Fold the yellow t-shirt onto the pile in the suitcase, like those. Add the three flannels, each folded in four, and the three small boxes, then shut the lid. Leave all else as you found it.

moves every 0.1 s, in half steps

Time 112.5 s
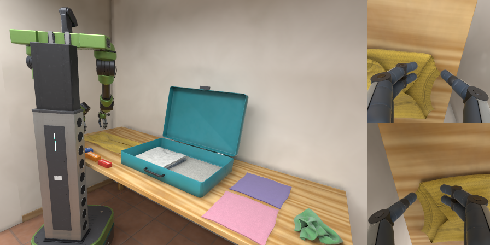C513 R300642759500600500583500444044t500469645i512530646m488530647e345569669 L268642715500600500417500556044t500531646i512471647m488470647e258590622

R501498497
R501504497 L501502497
R501516497e499514505 L501516497e501518502
R501534497e499532505 L501534497e501536502
R501546497e500548504 L501546497e500550504
R501546497e499548503 L500546500e500552504
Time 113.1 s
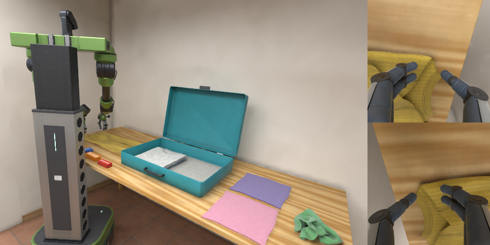C513 R300647759500600500583500444044t500469645i512530646m488530647e345573670 L268647715500600500417500556044t500531646i512471647m488470647e258594622

R502534499e499536503 L500534500e500538504
hold
hold
R501500497
hold
hold
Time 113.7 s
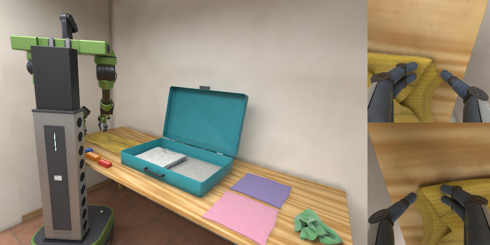C513 R300650759500600500583500444044t500469645i512530646m488530647e345578669 L268650715500600500417500556044t500531646i512471647m488470647e258599622

R486498499494500494500 L502500499495500491500
R474500499491500489500 L503500501492500486500
R471506498490500487500 L503508501492500486500
R481514495 L503516501494500490500
R491518496 L502520499
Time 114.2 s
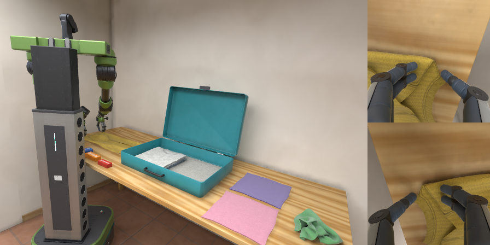C513 R297652759506600495582492444044t500469645i512530646m488530647e341573674 L268652716506600496418508556044t500531646i512471647m488470647e258599624

R500518496 L503520498
R501516497 L501516497
R501514497 L501514497
R501514497 L501514497
R501512497 L501512497
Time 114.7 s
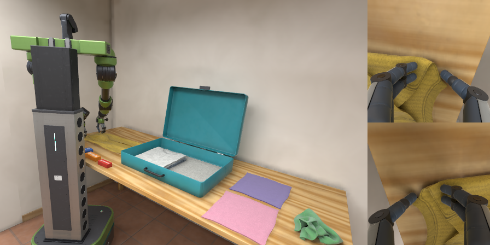C513 R296655759506600495582492444044t500469645i512530646m488530647e340571676 L269655715507600496418508556043t500531645i512471647m488470647e258599624

L501512497i500499499
hold
hold
hold
R506508494t500501500i500499500m500498500 L504510495t500499500i500501500m500502500
R509508492t500508499i500494499m500493499 L508510493t500493499i500506500m500507499
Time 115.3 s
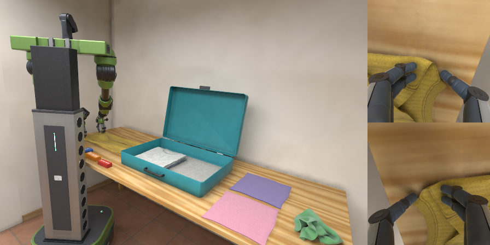C513 R296655759506600496582493444043t500469645i512530646m488530647e339570676 L269655715506600496418507556043t500530645i512470646m488470647e258599624

R511508491t500518495i500486497m500486497 L511510491t500483495i500513497m500514496
R514508487t500521494i500483496m500483496 L513510490t500478493i500516496m500517495
R512506488t500525489i500478493m500478493 L512506488t500475490i500521494m500521494
R512504488t500520491i500480493m500480493 L510504489t500479491i500519494m500520494
R511502491t500511496i500486496m500487496 L510502489t500487495i500514496m500514496
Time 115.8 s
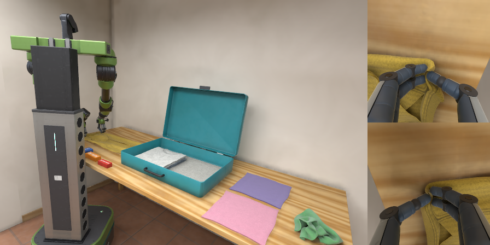C513 R298656758506600495582492444000t500495637i512510641m488510641e341573674 L271656714507600495418508556000t500505637i512490641m488490642e258599623

R513502490t500505500i500492499m500492499 L510502489t500493499i500509499m500509498
R513502490t500504501i500494500m500494500 L510502489t500495500i500507500m500507499
R513502490t500505500i500493499m500493499 L509502492
R511504491t500506499 L509504492
R511504491t500508497i500491497m500491497 L508504493t500491497i500508497m500509497
